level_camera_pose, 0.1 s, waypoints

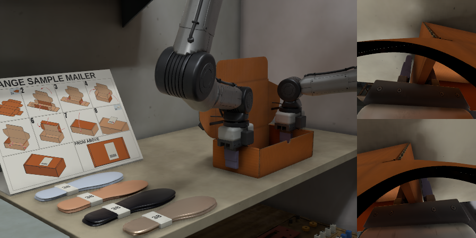R 347 363 1418, 0 100 1, 70 0 72, 24. L 154 363 1215, 1 100 1, 70 -1 72, 24. Base. Camera 1193, 0 20 98, 100 1 0
R587591604500600501570500572024 L539591554501600501570499572024 B500500500

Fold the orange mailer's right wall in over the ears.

R587579604500600500570500572024 L538574553500600500570500572064
